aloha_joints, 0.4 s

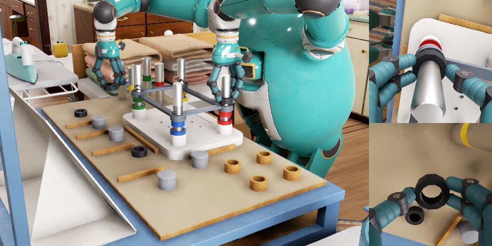R joints 95 83 -69 107 97 -87 -71, 481 -300 100, 1 1 -100, -47 88 0, 33, tips 0 -25 145, 12 25 146, -12 25 147. L joints 127 69 -86 139 -70 77 105, 309 124 148, 0 -1 -100, 98 18 -1, 33, tips 0 25 145, 12 -25 146, -12 -24 146. Torso joints 427. Base. Camera 1012 1100 516, -47 -81 -35, -86 51 0
[2.218, 1.213, -1.493, 2.429, -1.223, 1.347, 1.824, 0.26, 0.000, 0.025, 0.145, 0.012, -0.025, 0.146, -0.012, -0.024, 0.146, 1.660, 1.443, -1.208, 1.872, 1.701, -1.512, -1.237, 0.26, 0.000, -0.025, 0.145, 0.012, 0.025, 0.146, -0.012, 0.025, 0.147, 0.427, 0.000, 0.000, 0.000]

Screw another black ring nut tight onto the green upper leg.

[2.127, 1.197, -1.390, 2.428, -1.239, 1.406, 0.964, 0.14, 0.000, 0.010, 0.140, 0.012, -0.013, 0.143, -0.012, -0.013, 0.143, 1.831, 1.365, -1.126, 1.847, 1.814, -1.711, -1.619, 0.14, 0.000, -0.009, 0.140, 0.012, 0.013, 0.143, -0.012, 0.011, 0.142, 0.428, 0.000, 0.000, 0.000]
